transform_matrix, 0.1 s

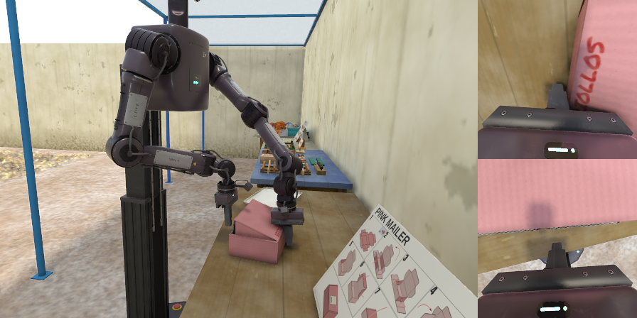R 258 -19 72, 7 0 -100, -3 -100 0, 0. L 486 -8 27, 13 0 -99, -99 3 -13, 0. Base. Camera 587 -1016 520, -28 94 -19, 96 29 2
right matrix: 0.997 -0.031 0.069 0.258 -0.031 -1.000 -0.001 -0.019 0.069 -0.001 -0.998 0.072; gripper: 0.000
left matrix: -0.032 -0.991 0.127 0.486 -0.999 0.032 -0.004 -0.008 0.000 -0.127 -0.992 0.027; gripper: 0.000
base: 0.000 0.000 0.000

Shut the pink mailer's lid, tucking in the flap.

right matrix: 0.990 -0.031 0.138 0.261 -0.030 -1.000 -0.007 -0.019 0.138 0.003 -0.990 0.124
left matrix: -0.034 -0.990 0.140 0.484 -0.999 0.034 -0.002 -0.008 -0.003 -0.140 -0.990 0.021
